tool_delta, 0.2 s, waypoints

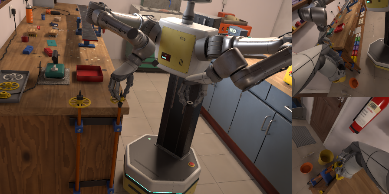R -36 500 995, 0 100 0, -77 0 -64, 17, tips 16 34 133, 25 67 135, 6 67 135, -11 63 131. L 237 438 890, 0 100 0, 83 0 -56, 18, tips 16 -34 134, 25 -67 135, 7 -69 136, -11 -63 131. Base. Camera 1450, 6 44 89, 99 -14 0

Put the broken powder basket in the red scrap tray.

R500499468500500501485t500510497i498490497m500495499r500500500 L500500500500500502485t496482494i499509497m500507497r500499500 B500500500
